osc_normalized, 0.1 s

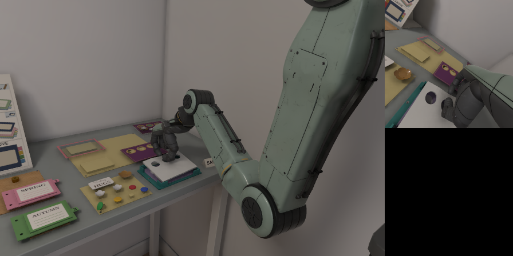R 570 -39 27, 2 2 -100, 100 2 2, 3, tips 22 41 128, 25 71 131, 8 54 78, -13 50 70. Base. Camera -110 393 461, 72 -58 -37, -60 -80 8

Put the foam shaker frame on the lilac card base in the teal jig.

[-0.002, 0.000, -0.026, 0.000, 0.000, 0.000, 1.00, 0.000, 0.000, 0.000, 0.000, 0.000, 0.000, 0.000, 0.000, 0.000, 0.000, 0.000, 0.000, 0.000, 0.000, 0.000]
